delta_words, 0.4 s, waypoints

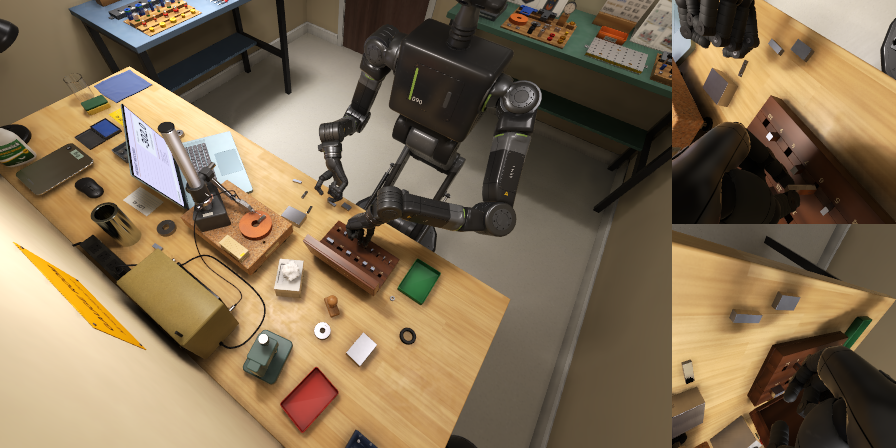R -3 856 648, -51 34 -79, 79 54 -27, 10, tips 18 29 107, 18 65 108, 6 43 74, -10 40 66, -22 39 59. L 126 883 499, 9 92 -37, 71 -32 -63, 0, tips 15 -40 125, 16 -56 126, 6 -44 67, -10 -42 59, -21 -40 54. Base. Camera 1712, 4 84 54, 100 -4 0

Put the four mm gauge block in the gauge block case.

R left 26 down 20 away 7 tipaway 15 cw 7 tipright 22 open 1t500500500i500500500m500500499r500500499l501500499 L right 0t501493498i501506498m500500500r500501501l500500500 B500500500
